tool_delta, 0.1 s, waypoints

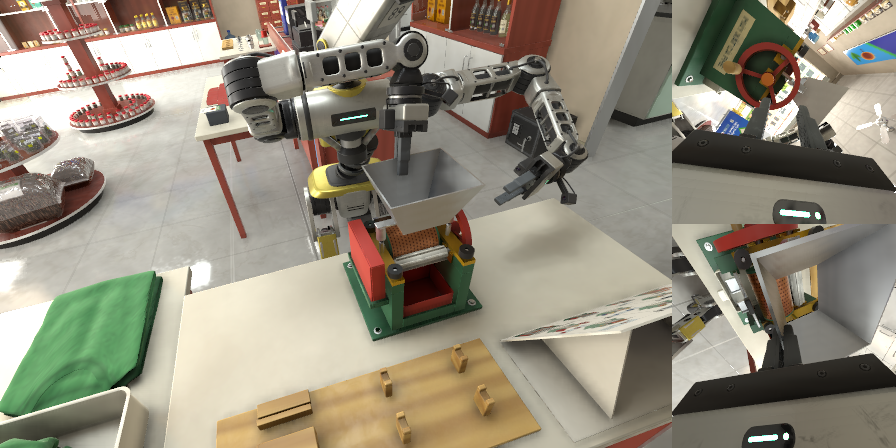R 94 344 579, -9 93 -36, 24 -33 -91, 3. L 339 463 623, -88 10 -47, 10 -92 -38, 38. Base. Camera 661, -7 63 77, 99 11 0

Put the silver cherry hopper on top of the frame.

R502498511500501501497 L500500501500501500500 B500500500
